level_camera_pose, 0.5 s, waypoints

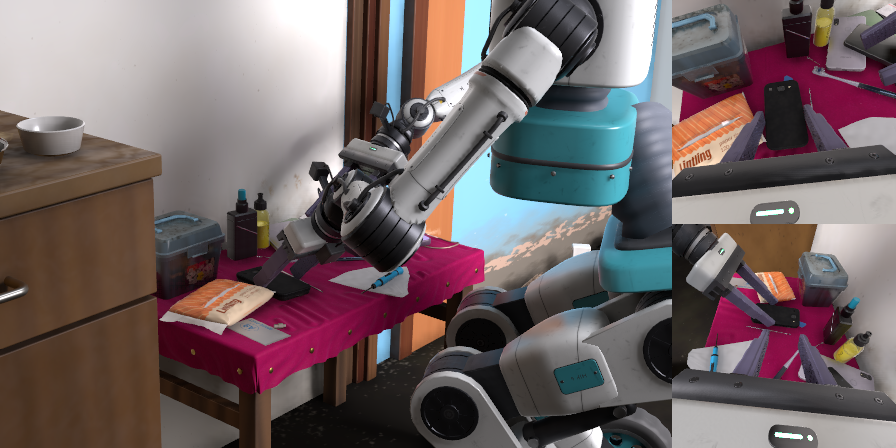R -6 618 1847, -62 57 -54, -66 0 75, 50. L -78 682 1732, -48 72 51, 74 2 67, 68. Base. Camera 706, 1 32 95, 100 -2 0
R499655712438557446434500575050 L480670683452572551574502567068 B500500500

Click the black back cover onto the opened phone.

R499655712438557446434500576050 L480672683453571553574500567058
